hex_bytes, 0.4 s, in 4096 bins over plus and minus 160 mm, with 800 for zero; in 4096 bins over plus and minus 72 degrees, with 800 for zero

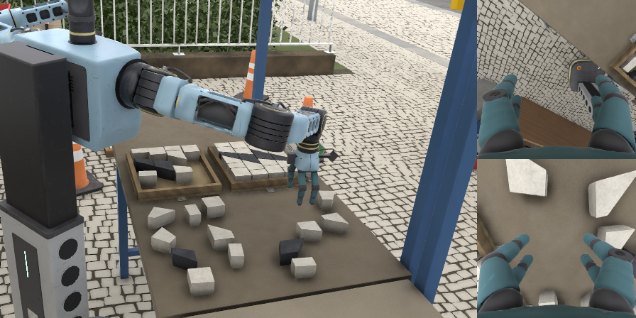R 230 728 1318, -1 100 0, 19 0 -98, 78, tips 19 -47 131, 19 47 131, -19 47 131, -19 -47 131. L -500 556 1769, 0 100 0, 80 0 -60, 112, tips 19 66 131, 19 -66 131, -19 -66 131, -19 66 131. Base. Camera 1646, 3 44 90, 100 -7 0

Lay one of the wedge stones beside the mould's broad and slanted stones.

AD5B1B8C48048078254D48008008008008008008008008008008008008028067FE803800800000800800800800800800800800800800800800800800800
